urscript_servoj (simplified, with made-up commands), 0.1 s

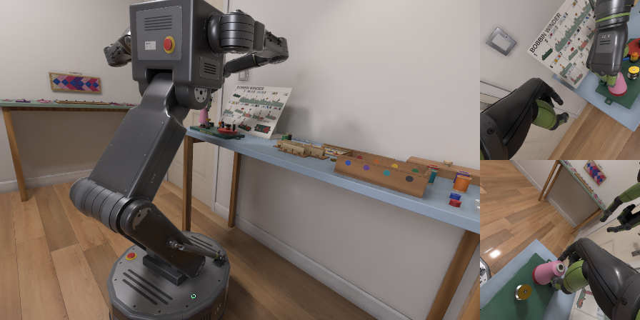R joints 94 5 -107 95 88 -37 6, 378 160 918, 1 0 -100, 8 100 0, 20, tips 14 22 124, 16 68 125, 7 45 63, -10 43 56, -22 41 51. L joints 52 75 -40 113 90 -68 -6, 445 303 1014, 1 0 -100, -77 64 -1, 9, tips 15 -30 125, 15 -64 126, 6 -43 74, -10 -40 66, -22 -39 59. Torso joints 423. Base. Camera -595 -603 1005, 85 45 -28, 49 -87 9
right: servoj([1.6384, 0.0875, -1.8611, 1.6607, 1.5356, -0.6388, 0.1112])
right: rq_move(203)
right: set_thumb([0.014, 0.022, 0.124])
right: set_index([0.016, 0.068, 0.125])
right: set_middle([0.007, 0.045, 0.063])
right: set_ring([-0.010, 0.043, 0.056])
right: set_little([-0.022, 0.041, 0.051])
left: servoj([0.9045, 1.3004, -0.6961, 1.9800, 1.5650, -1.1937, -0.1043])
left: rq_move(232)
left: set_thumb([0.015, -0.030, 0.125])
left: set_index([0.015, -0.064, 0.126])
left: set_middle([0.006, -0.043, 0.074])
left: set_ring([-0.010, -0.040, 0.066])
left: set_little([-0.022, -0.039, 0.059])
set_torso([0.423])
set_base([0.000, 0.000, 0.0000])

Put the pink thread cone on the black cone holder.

right: servoj([1.6287, 0.0855, -1.8673, 1.6566, 1.5252, -0.6325, 0.1133])
right: rq_move(242)
right: set_thumb([0.015, 0.037, 0.120])
right: set_index([0.018, 0.054, 0.121])
right: set_little([-0.021, 0.041, 0.052])
left: set_index([0.016, -0.064, 0.125])
left: set_little([-0.021, -0.039, 0.060])
set_base([0.000, 0.000, -0.0001])
